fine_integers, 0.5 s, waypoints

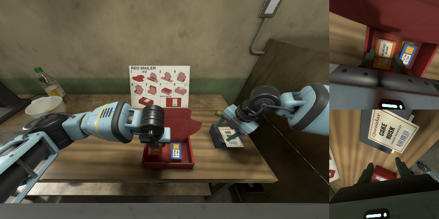R 422 -261 1026, 13 21 -97, -81 -55 -22, 62. L 388 35 982, 20 0 -98, -2 -100 -1, 49. Base. Head 0 42. Camera 126 -1 1427, 74 0 -67, 0 -100 0
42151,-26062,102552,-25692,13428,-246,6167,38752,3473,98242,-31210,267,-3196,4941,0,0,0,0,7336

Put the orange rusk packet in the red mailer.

52706,-34734,102395,-18929,20090,1595,6467,39506,3047,92705,-31263,240,-3199,4409,-15,6,0,7,7335
